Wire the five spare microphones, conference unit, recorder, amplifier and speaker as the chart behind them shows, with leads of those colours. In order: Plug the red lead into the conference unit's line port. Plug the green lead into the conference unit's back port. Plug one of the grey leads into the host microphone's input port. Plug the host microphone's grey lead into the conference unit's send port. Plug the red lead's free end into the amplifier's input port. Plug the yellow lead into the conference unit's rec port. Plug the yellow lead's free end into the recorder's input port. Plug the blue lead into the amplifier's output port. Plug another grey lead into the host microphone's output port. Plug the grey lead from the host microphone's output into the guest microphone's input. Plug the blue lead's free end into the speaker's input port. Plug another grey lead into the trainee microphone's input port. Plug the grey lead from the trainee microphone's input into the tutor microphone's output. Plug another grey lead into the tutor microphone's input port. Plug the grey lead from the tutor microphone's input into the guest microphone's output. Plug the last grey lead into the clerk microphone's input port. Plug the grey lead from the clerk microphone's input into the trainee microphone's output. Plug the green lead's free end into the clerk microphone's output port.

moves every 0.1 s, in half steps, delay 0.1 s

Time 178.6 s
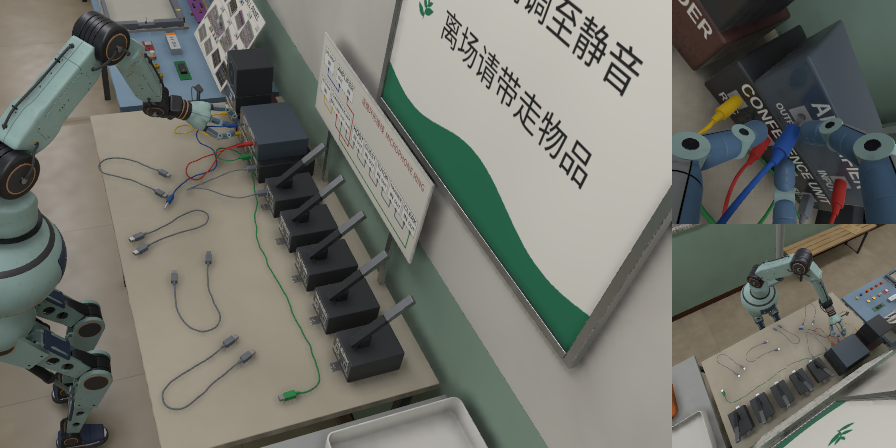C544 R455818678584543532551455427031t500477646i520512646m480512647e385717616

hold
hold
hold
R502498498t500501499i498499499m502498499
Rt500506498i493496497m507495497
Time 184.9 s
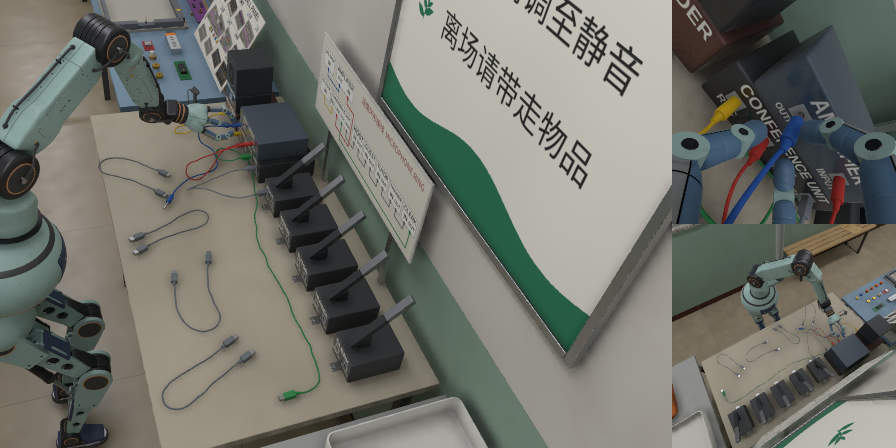C544 R456818678585541533550454426031t500476646i520512646m479512647e386718616

Rt500505500i496498500m504498500
R500496500t500503499i496498499m505497498
R500492502t500504500i497498500m504498500
R500492502t500504500i496498500m504498500
hold
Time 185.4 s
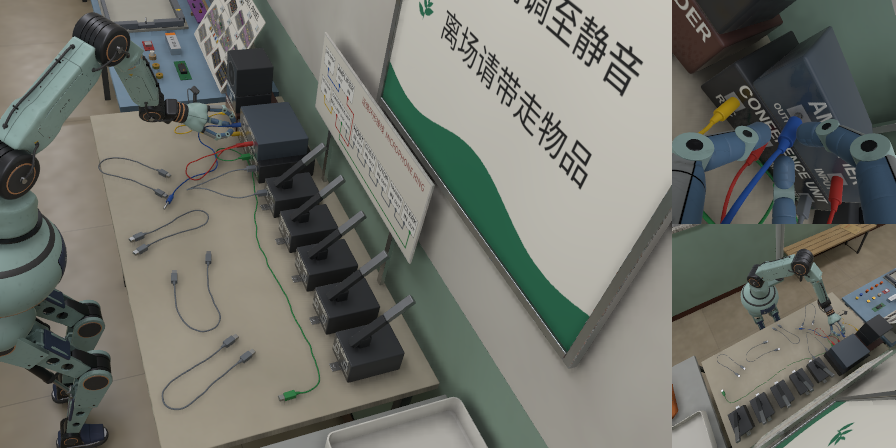C544 R456817679585541533550454426023t500480646i517510646m483510646e385717616

Rt500504500i496498500m504498500
Rt500504500i496498500m504497500
Rt500504500i496498500m504497500
Rt500504500i496498500m504497500
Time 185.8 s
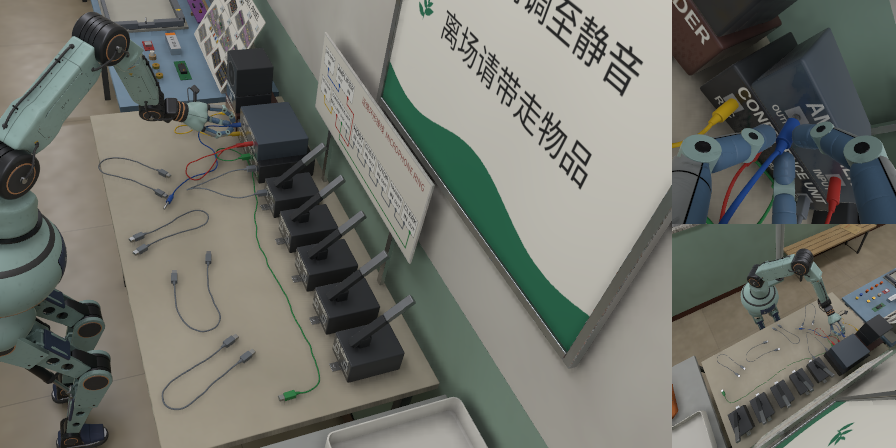C544 R456817679585541533550454426014t500485646i513508646m487507647e385717616

Rt500504500i496498500m504498500
Rt500504500i496498500m500500499
Rt500504500i496497500m500500499
Rt500502499i497498498m506497498
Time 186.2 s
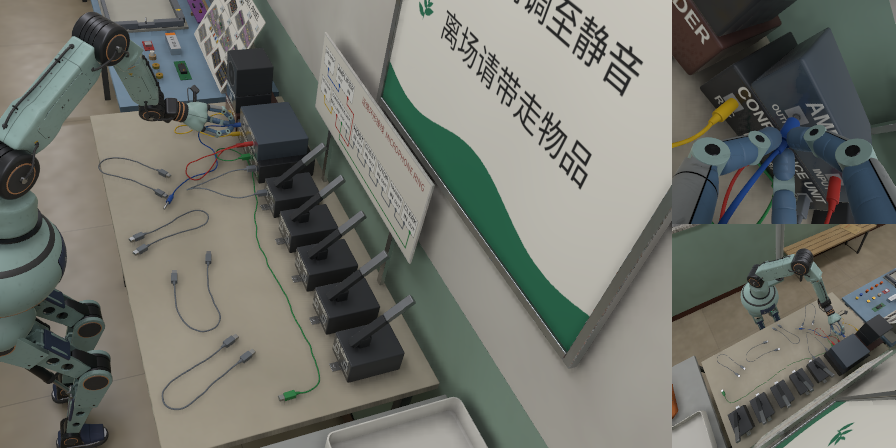C544 R456816679585541533550454426007t500490647i509506647m488507647e385717616

Rt500507496i491494494m513492494
R502502500t500510494i488492491m517490491
R506500502i487492492
R510500504t500510495
R510500504t500511494i487493492m517490490
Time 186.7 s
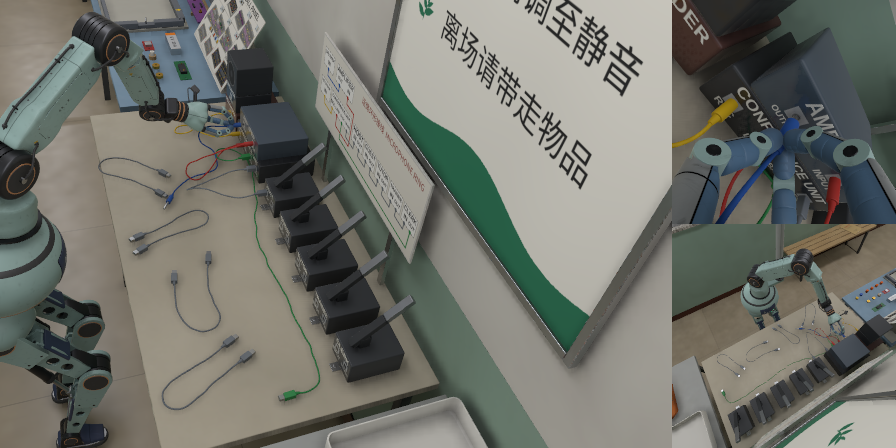C544 R456816679585541533550454426003t500490646i507504645m490505647e385717616

Rt500513493i485492490m519490488
Rt500514492i484491489m521489487
hold
R510500504
R516500506
R522500508
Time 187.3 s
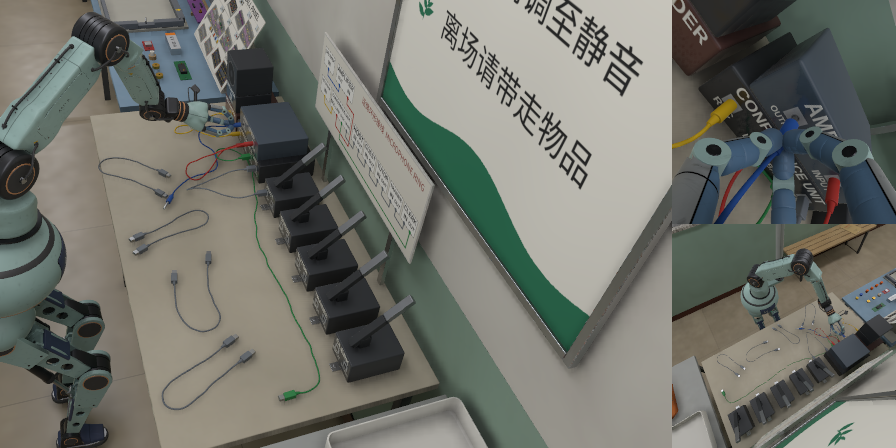C544 R456816679585541532550454426003t500490646i506503645m490505647e386717616

R526500510
R526502510
hold
R512500504
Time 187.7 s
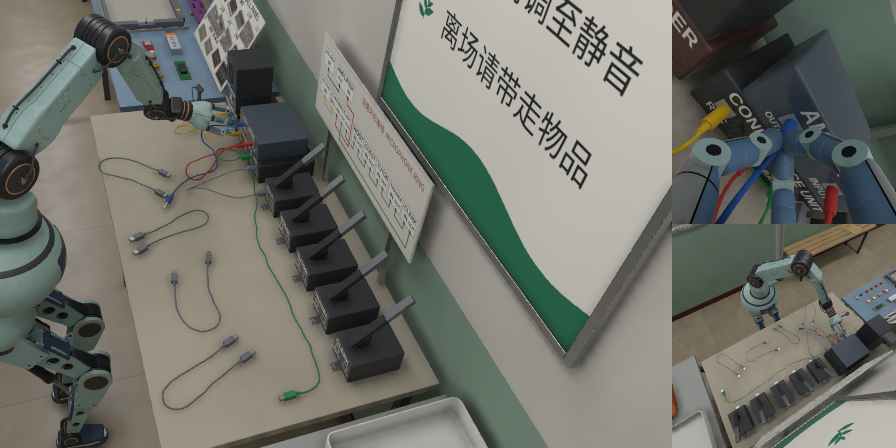C544 R459816680585541532550454426002t500490646i506503645m490505647e387718616

hold
hold
R504500502t500512493i487493491m518490488
R496500500t500501497i498499497m507497494
R490498498t500490500i510506501m494504499
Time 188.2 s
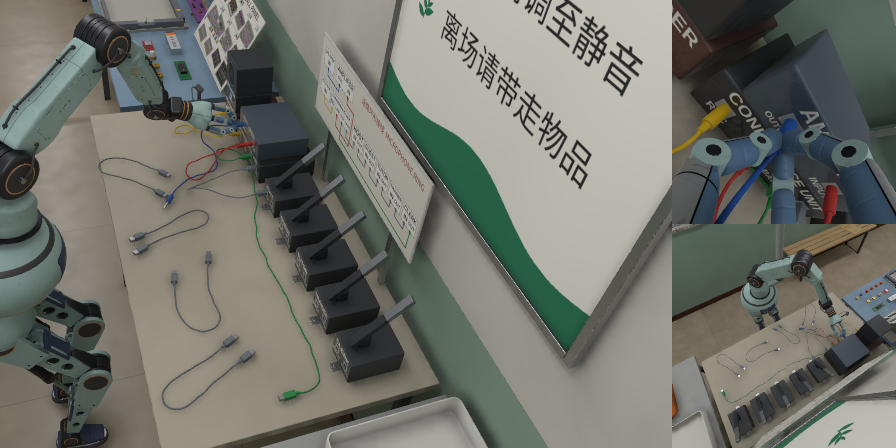C544 R458816680585541532550454426003t500490646i506503644m490505647e386717616

R484494494t500486501i515509503m489507500
R474484490t500486502i515509504m487507502
R466476482500504500500t500493501m491505501
R452480460500524502500m497501500
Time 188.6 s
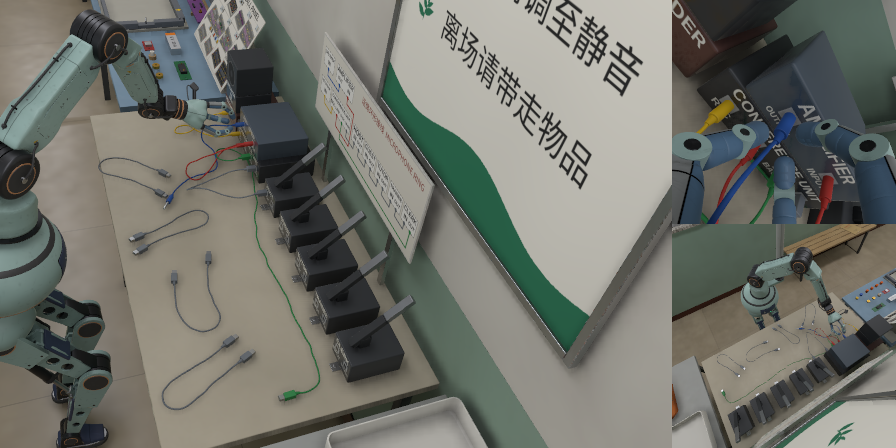C544 R453813677586540532549454426031t500476647i520511647m479512647e383713614

R442488438500544506500i501501500
R446504430498558508500
R456516428498568510500
R464524432500572510500
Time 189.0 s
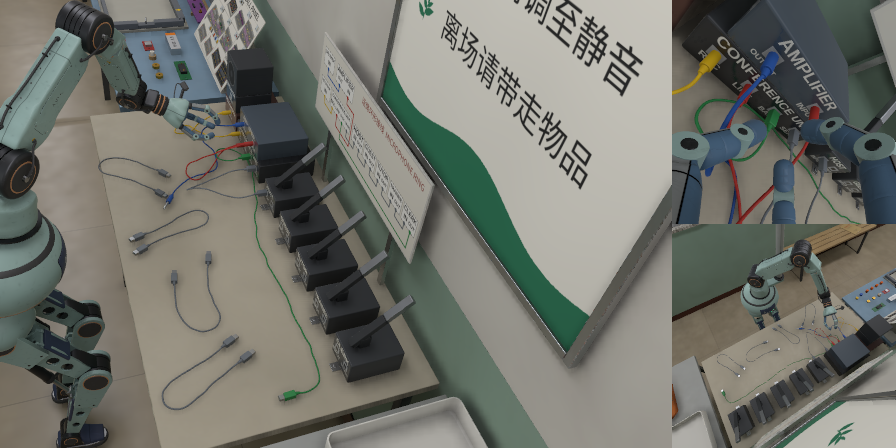C544 R443812664590544503524456414032t500476647i521512647m479512646e377710616

R466524436502572510500
R468524436502570510500
R470522436502570510500
R470522436504572508500
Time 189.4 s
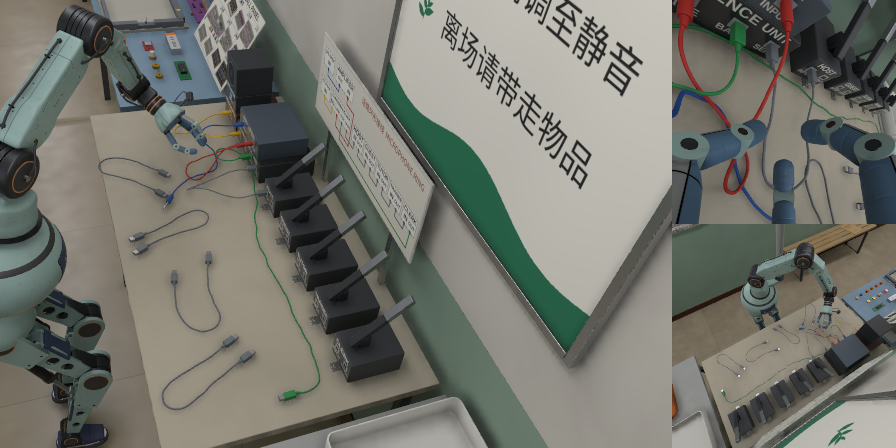C544 R435817648577550460481457412032t500476647i521512647m479512646e375716621

R470524432506572508500
R468526426506570508500
R468528424506568506500
R474538426506560504500
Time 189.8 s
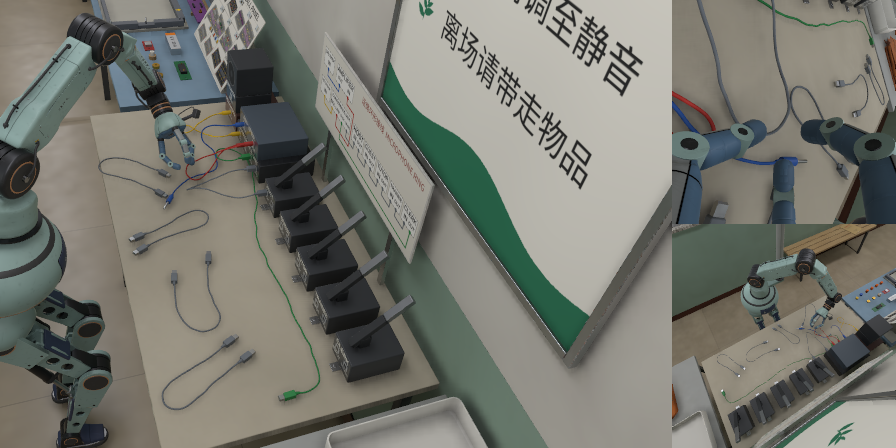C544 R427822632544556430441459430032t500476647i521512647m479512646e380721622

R480548434506546504500
R488546454504526502500
R498534478
R500518492
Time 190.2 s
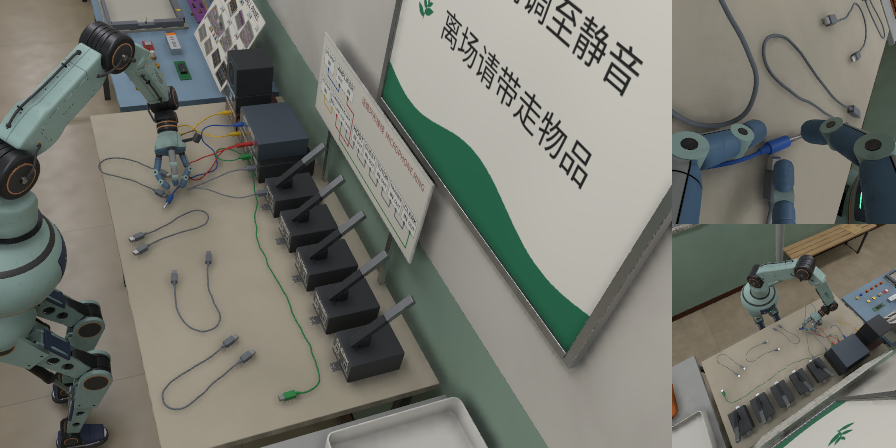C544 R423832620523559422425460447032t500476647i521512647m479512646e387725620

hold
hold
hold
R494500490504482504500
R486498480510466506500
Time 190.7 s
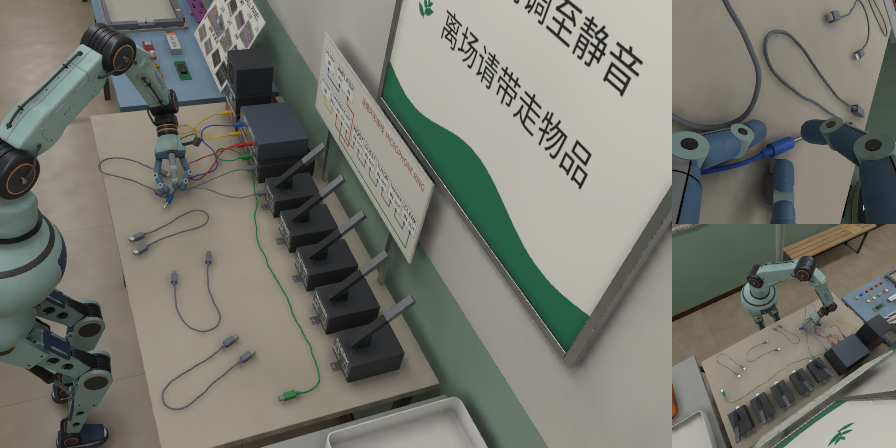C544 R423833619524559423426460446032t500476647i521512647m479512646e387724620

R484496474512460504500
R486500476512462504500
R490512486508476504500
R496522496
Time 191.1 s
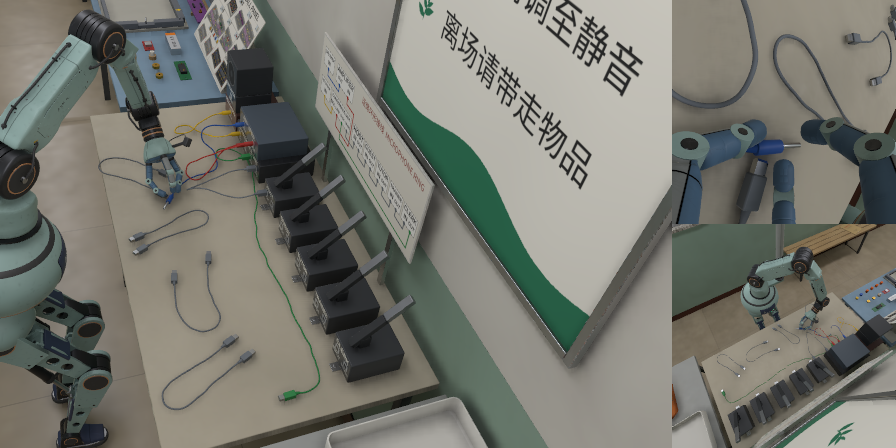C544 R420833614541566437446463425032t500476647i521512647m479512646e382714616

R500522500
R500516500
R500508500
R502504500
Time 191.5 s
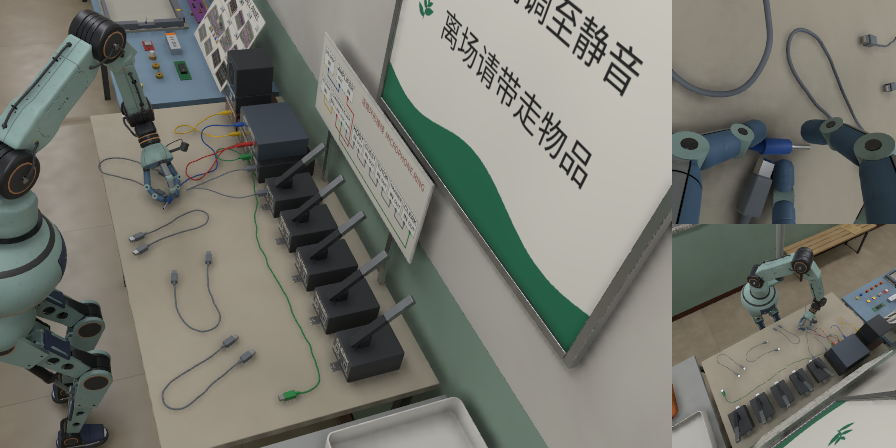C544 R420837614542567438447463424032t500476646i521512647m479512646e383716617

R514502498
R526502494
R532502492m500500501
R530502492t500498501
